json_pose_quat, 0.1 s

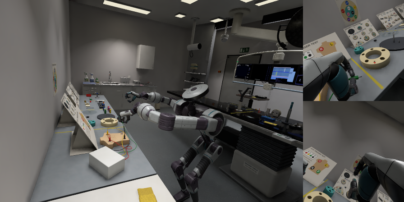R 559 -644 259, 80 -2 -60, 60 0 80, 9, tips 24 37 133, 26 80 135, 9 55 93. L 692 -406 79, 10 -24 -97, -91 36 -19, 0, tips 25 -44 133, 28 -69 136, 9 -56 79. Base. Camera 1234 968 663, -52 -82 -22, -85 52 9
{"right": {"position": [0.559, -0.644, 0.259], "rotation": [0.322, 0.636, 0.629, 0.311], "gripper": 0.009, "thumb": [0.024, 0.037, 0.133], "index": [0.026, 0.080, 0.135], "middle": [0.009, 0.055, 0.093]}, "left": {"position": [0.692, -0.406, 0.079], "rotation": [0.025, 0.551, -0.824, 0.130], "gripper": 0.000, "thumb": [0.025, -0.044, 0.133], "index": [0.028, -0.069, 0.136], "middle": [0.009, -0.056, 0.079]}, "base": [0.000, 0.000, 0.000]}

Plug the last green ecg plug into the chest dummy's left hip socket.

{"right": {"gripper": 0.010}, "left": {"position": [0.701, -0.402, 0.091], "rotation": [-0.046, 0.515, -0.849, 0.106], "thumb": [0.026, -0.051, 0.130], "index": [0.029, -0.061, 0.132], "middle": [0.009, -0.056, 0.078]}}
